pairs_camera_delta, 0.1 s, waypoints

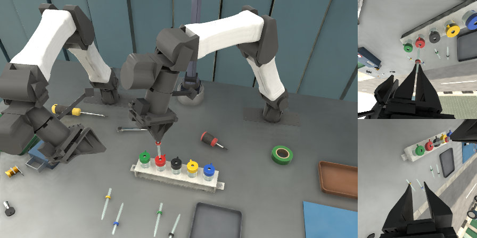R -206 75 724, 56 68 47, 74 -16 -65, 32. L -52 46 733, -31 84 45, 61 54 -58, 6. Camera 707, 0 -71 -70

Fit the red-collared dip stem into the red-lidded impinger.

R: position x=+0 y=+1 z=+0 rotation rx=+0.6 ry=+0.6 rz=+0.0 | L: position x=+2 y=+0 z=+0 rotation rx=+0.1 ry=-0.5 rz=+0.2 grip=-6
